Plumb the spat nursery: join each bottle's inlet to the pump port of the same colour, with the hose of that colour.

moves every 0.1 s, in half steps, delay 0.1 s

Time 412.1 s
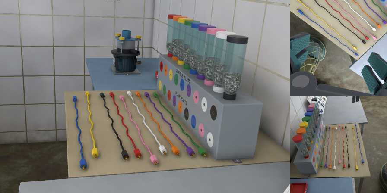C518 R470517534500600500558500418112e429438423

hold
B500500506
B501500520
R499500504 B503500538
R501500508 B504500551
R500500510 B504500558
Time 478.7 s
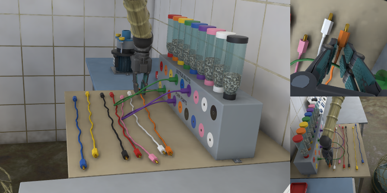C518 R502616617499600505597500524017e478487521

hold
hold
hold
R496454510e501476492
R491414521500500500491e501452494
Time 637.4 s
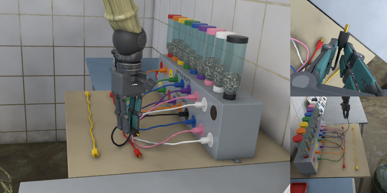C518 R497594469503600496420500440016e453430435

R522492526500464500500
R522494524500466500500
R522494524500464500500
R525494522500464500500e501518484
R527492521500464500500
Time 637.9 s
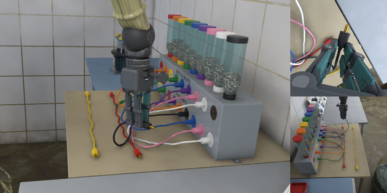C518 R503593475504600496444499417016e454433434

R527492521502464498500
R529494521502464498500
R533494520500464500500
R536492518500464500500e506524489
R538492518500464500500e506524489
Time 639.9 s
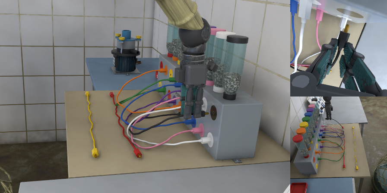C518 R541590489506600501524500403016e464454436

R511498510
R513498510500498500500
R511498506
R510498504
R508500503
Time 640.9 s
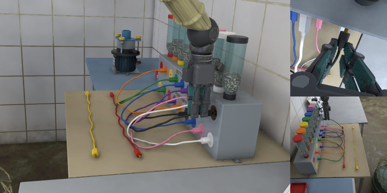C518 R547590491505600501524500403016e466456440

R519496507
R525496510
R529496511e505510505
R533496511
hold
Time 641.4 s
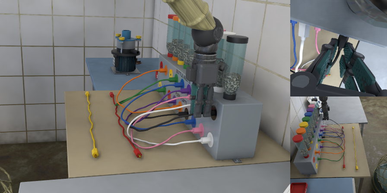C518 R549590491503600500524500403016e467458441

hold
R517500507
R510502504
R506502503
R505500505501500496513
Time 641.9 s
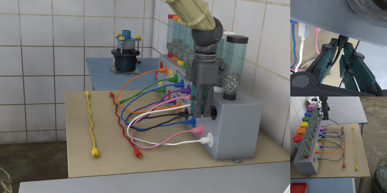C518 R549590491503600500524500403016e467458441

R505500505
hold
hold
R496494497
R488480496
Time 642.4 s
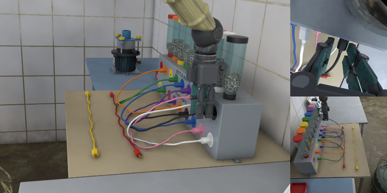C518 R549590492504600501524499403030e467458441

R478466498
R458458511500494500500
R439460528500486500500e477462478
R434474556500478500500e488470496
R442492580500472500500e503480521
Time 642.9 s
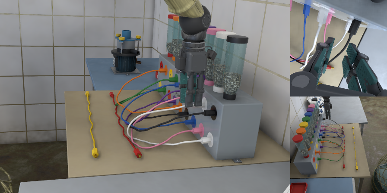C518 R539582495505600501531500405030e463450437

R448500593500468502500e512484538
R446502595500468502500e513486543
R446498595500466500500e513488543
R444498592502466500500e515492545
R447500591502468500500e515492547
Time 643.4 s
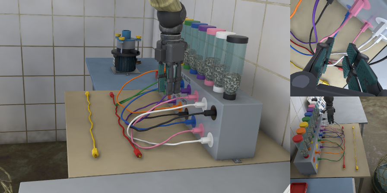C518 R525582520505600502558499419030e465445446

R446502593500468500540e514494549
R447502591500468502500
R446500593502468502500
R446498593502468500500e515498559
R446500593500466500500e513500557
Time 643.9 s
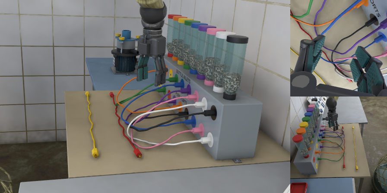C518 R510582545503600504580500440070e469443461

R447502591500466500500e512502561
R447504591502468500500e512504565
R446506593502468500500e511506569
R446508593500468500500e511512571
R447512591500468500500
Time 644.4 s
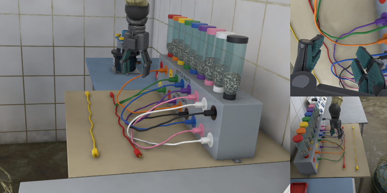C518 R497583567502600505593500464070e473444479

R449514591502466500500
R449516591502466500500e506520574
R447518591500468500500e506528574
R449522589502468500500
R450530585502466500500
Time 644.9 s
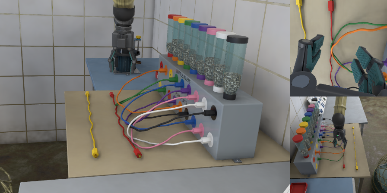C518 R483587592500600505600500495070e475449500

R456546572500466500500e503546569
R466564557500470500500
R480576535502480500500
R491578517502490500500e504558535
R495566507502496500500e505550521
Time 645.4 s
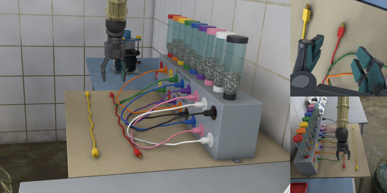C518 R473603610498600505597500523070e475462519

R496550501e504540513
R500528500e501518508
Re499504504
hold
hold
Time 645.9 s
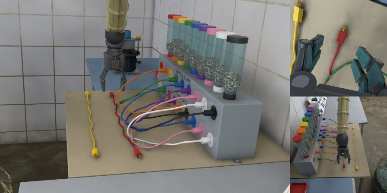C518 R472613611498600505597500524070e476470523

hold
hold
hold
R498500498
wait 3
R500512500500500500460
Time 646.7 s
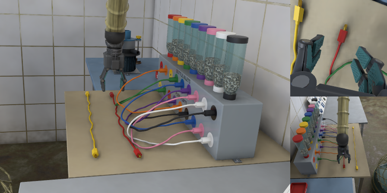C518 R472613610498600505597500524070e476470522

R500524500500502500460
R500530500500502500460
R502528502500500500474e501522508
R502526502e501522506
R500524500e501522504
